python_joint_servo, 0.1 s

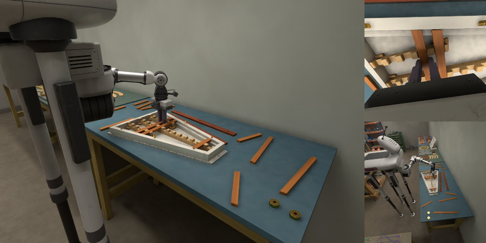R joints -78 96 95 117 87 83 -39, 651 148 45, 0 0 -100, 0 -100 0, 18. Torso joints 594. Base. Camera -29 -609 468, 68 62 -39, 67 -74 -1
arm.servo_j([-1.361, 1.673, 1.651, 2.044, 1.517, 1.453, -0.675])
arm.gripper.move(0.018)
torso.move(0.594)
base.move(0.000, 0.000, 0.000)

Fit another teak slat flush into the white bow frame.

arm.gripper.move(0.033)
